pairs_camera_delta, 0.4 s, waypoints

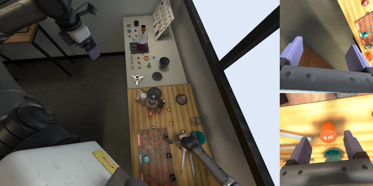R 296 358 794, 0 37 93, -16 -92 36, 72. L -216 -179 435, 0 36 93, 77 60 -23, 94. Base. Head 40 69. Camera 963, 0 -36 -93

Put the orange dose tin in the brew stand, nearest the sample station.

R: position x=+6 y=+1 z=+10 rotation rx=+0.1 ry=+0.3 rz=+0.7 | L: position x=-1 y=+0 z=+0 rotation rx=+0.0 ry=-0.1 rz=+0.0 | base forward=+0 left=+0 turn_left=+0.0
